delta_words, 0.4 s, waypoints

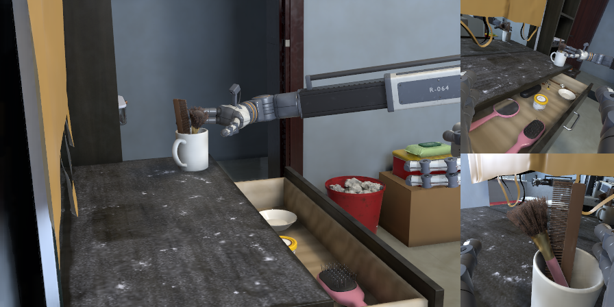R -73 311 1460, -64 1 -77, -76 -13 63, 126, tips 0 -73 146, 12 71 147, -12 72 147. L 305 247 906, -78 7 63, 61 -18 77, 126, tips 0 75 145, 12 -74 147, -12 -74 147. Camera 552, -1 25 97, 100 3 0

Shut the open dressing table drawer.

R right 31 up 20 away 32 tipaway 1 ccw 1 tipleft 1 close 32t500515499i500480499m500481499 L right 0
